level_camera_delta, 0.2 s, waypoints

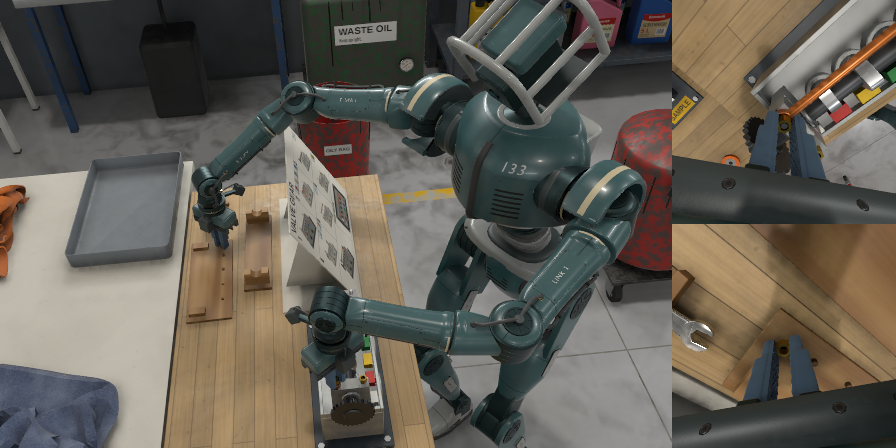R -366 1235 1260, 0 100 0, 83 0 -55, 12. L -56 1073 721, 0 100 2, 76 -1 65, 13. Base. Camera 1257, -4 68 73, 100 5 0

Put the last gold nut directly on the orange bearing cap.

R500500500500500500488 L499500499500502500515 B500500500
